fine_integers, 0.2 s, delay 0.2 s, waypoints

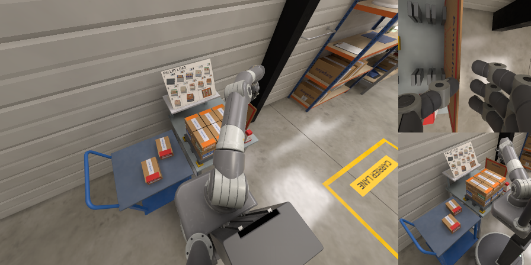R 631 -611 326, 17 -25 -95, 5 -96 26, 15, tips 0 -20 176, 30 18 178, 0 18 178, -30 18 178. Base. Camera 5 127 1079, 51 -24 -82, -42 -91 0
63093,-61079,32646,28720,1002,2396,1536,0,-2046,17556,3034,1846,17804,0,1819,17786,-3034,1802,17770,0,0,0

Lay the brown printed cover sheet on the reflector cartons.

64987,-60821,32310,28721,1001,2395,1520,0,-2097,17542,3034,1839,17792,0,1833,17781,-3034,1817,17765,4,1,-10
